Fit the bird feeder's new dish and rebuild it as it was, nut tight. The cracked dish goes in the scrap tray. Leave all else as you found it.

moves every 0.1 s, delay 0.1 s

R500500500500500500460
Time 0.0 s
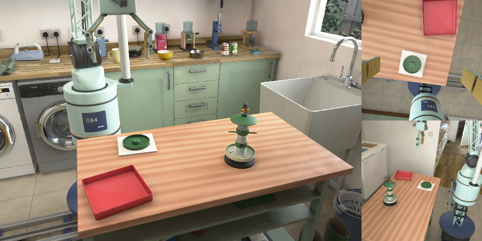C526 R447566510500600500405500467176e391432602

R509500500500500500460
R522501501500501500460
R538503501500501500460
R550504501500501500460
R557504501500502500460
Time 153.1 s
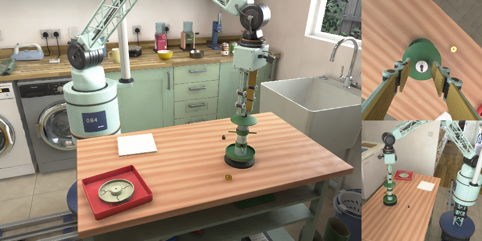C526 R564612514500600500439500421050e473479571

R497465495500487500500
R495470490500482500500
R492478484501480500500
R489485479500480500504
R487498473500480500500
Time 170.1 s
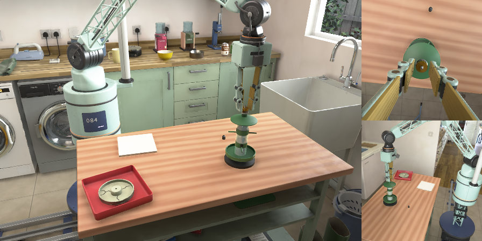C526 R564610514500600500589500545037e472478571

R500500500499460500500
R500500500500474500500
hold
R500500500500499500500
R500500500500500500463
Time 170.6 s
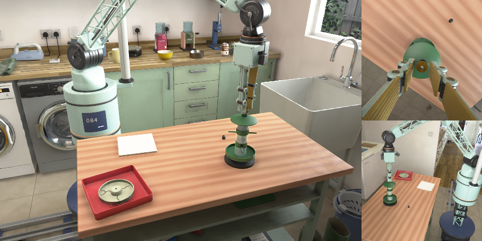C526 R564610514500600500565500576037e472478571

hold
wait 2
R500500500
hold
hold
R500500500500518500500
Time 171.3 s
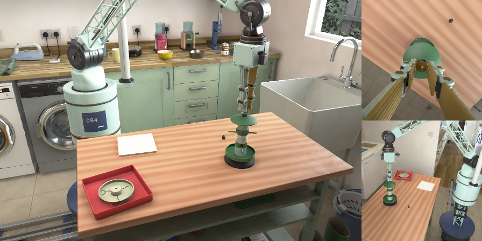C526 R565610514500600500565500576026e472478571

R500500500500535500500
R500500500500544500500
R500500500500543500500
R500500500500543500500
R500500500500544500500
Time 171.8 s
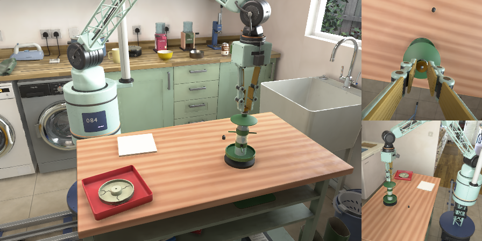C526 R564610514500600500597500523026e473478571

R500500500500544500500
R500500500500543500500
R500500500500543500500
R500500500500544500500
R500500500500544500500
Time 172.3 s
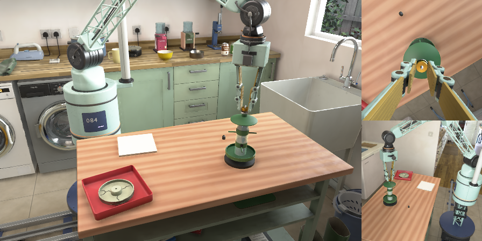C526 R564610514500600500585500447026e473478571

R501500500500544500500
R501500500500544500500
R501500500500544499500
R501500500500543499500
R501500500500543500500
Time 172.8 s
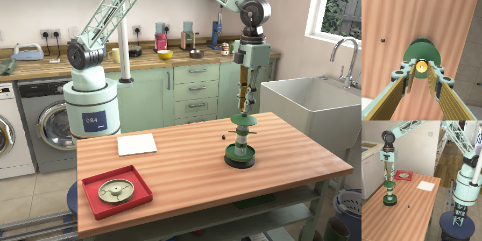C526 R564610514500600500522500402026e472478571

R501500500500543500500
R501500500500544500500
R501500499500544499500
R501500499500544499500
R501500499500543500500
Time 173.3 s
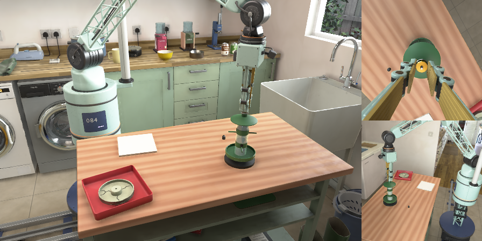C526 R564610514500600500447500415026e473478571

R501500499500543500500
R501500499500544500500
R500500500499544499500
R500500499499544500500
R500500499500543500500
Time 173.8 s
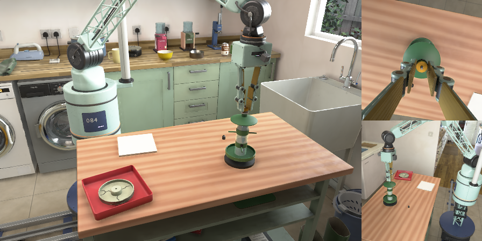C526 R564610514500600500402500478026e473478571

R500500499500543500500
R500500499500543500500
R500500499500544500500
R500500499500544500500
R500500499500544500500
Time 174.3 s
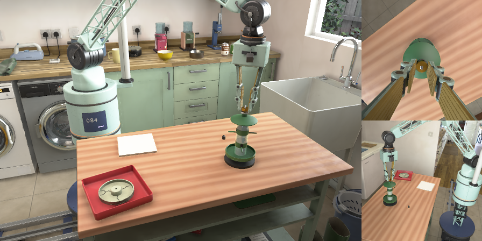C526 R564610514500600500415500553026e473478571

R500500499500544500500
R500500499500543500500
R500500499500543500500
R500500499500544500500
R500500500500544500500
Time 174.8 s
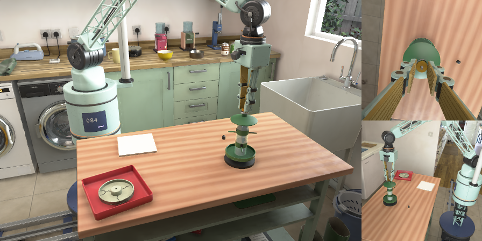C526 R565610514500600500478500597026e473478571

R500500500500543500500
R499500500500540500510
R499500500500526500500
R499500500500510500500
R500500500
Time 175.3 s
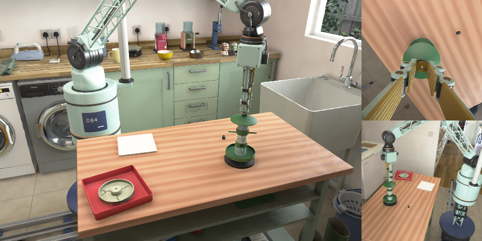C526 R564610514500600500539500592034e472478571

R500500500500500500500
hold
R500500500
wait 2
R500500500500482500500
R500500500500465500500
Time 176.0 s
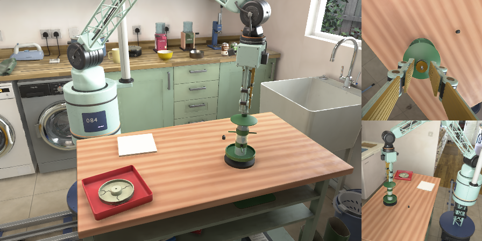C526 R564610514500600500532500595037e473478571

R500500500500456500500
R500500500500456500500
R500500500500456500500
R500500500500457500500
R500500500500457500500
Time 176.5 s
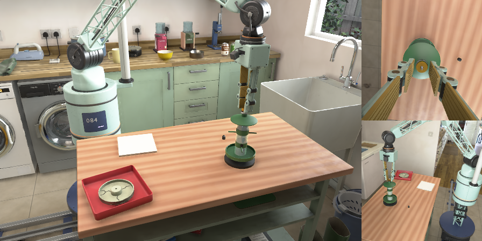C526 R564610514500600500455500589037e473478571

R500500500500457500500
R500500500500456500500
R500500500500456500500
R500500500500456500500
R500500500500457500500
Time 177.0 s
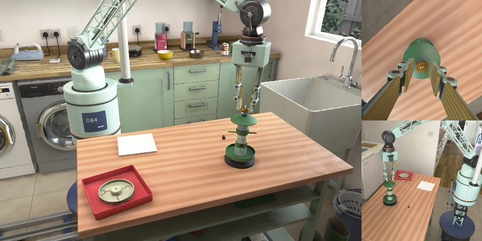C526 R564610514500600500405500531037e472478571

R500500500500457500500
R500500500500457500500
R500500500500456500500
R500500500500456500500
R500500500500456500500
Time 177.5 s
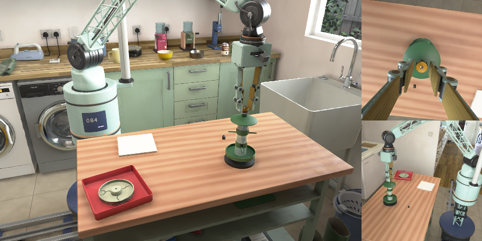C526 R564610514500600500411500455037e472478571

R500500500500457500500
R500500500499457500500
R500500500499456500500
R500500500500456500500
R500500500500456500500
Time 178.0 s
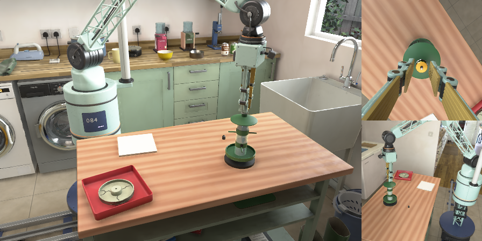C526 R564610514500600500469500405037e472478571

R500500500500457500500
R500500500500457500500
R500500500500457500500
R500501500500456500500
R500499500500456500500
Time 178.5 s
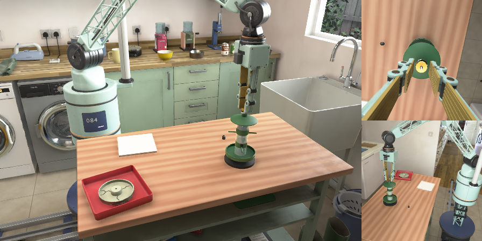C526 R564610514500600500545500411037e472478571

R500500500500457500500
R500500500500457500500
R500500500500456500500
R500500500499456500500
R500501500500457500500
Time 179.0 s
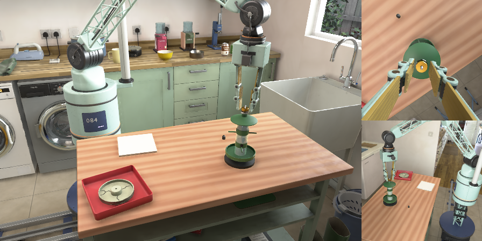C526 R564611514500600500595500469037e472478571

R500499500500457500500
R500500499500457500500
R500500500500457500500
R500500501500456500500
R501501500500456500500
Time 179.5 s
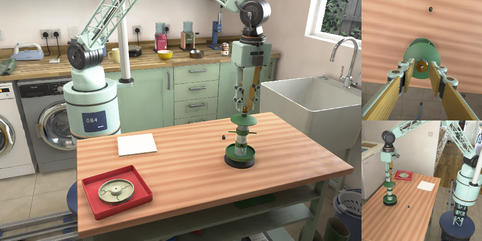C526 R564610514500600500589500546037e473478571

R500500500500460500500
R500500500500474500500
hold
hold
R500500500500501500463
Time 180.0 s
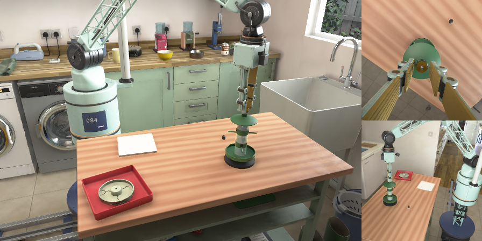C526 R565611514500600500565500576037e473478571

hold
hold
hold
hold
hold
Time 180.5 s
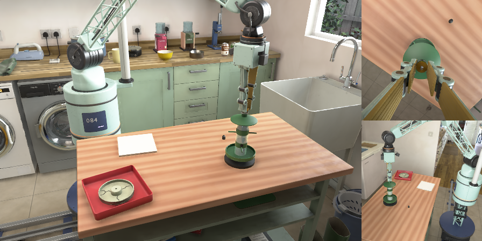C526 R564610514500600500565500576025e473478571

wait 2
R500500500500517500500
R500500500500535500500
R500500500500543500500
R500500500500543500500
R500500500500544500500
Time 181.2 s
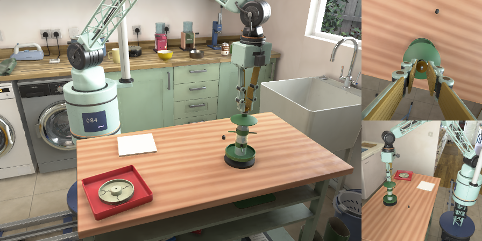C526 R564611514500600500595500531025e473478571

R500500500500544500500
R500500500500543500500
R500500500500543500500
R500500500500544500500
R500500500500544500500
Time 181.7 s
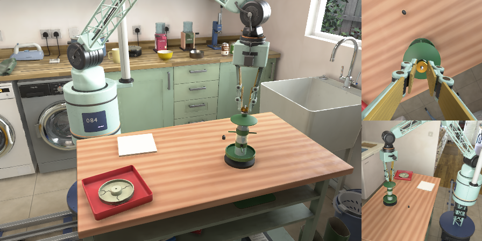C526 R564611514500600500589500454025e473478571

R500500500500544500500
R500500500500544500500
R500500500500543500500
R500500500500543500500
R500500500500544500500
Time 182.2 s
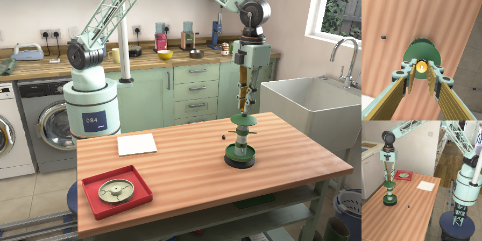C526 R564611514500600500531500405025e473478571

R500500500500544500500
R500500500500543500500
R500500500500543500500
R500500500500544500500
R500500500500544500500
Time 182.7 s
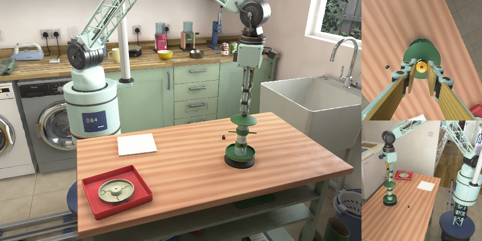C526 R564611514500600500454500411025e473478571

R500500500500544500500
R500500500500543500500
R500500499500543500500
R500500499500544500500
R500500499500544500500
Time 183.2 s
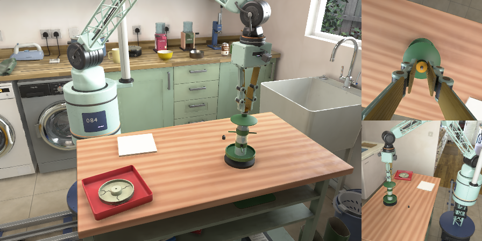C526 R564611514500600500405500470025e473478571

R500500500500543500500
R500500500500543500500
R500500500500543500500
R500500499500544500500
R500500499500544500500
